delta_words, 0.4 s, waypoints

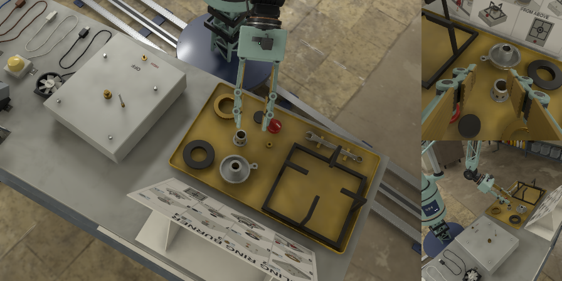R 131 960 518, -9 62 -78, -99 2 13, 54. Camera 1833, 2 90 43, 100 -2 0

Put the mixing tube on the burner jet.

R left 22 down 19 near 2 cw 3 tipleft 1
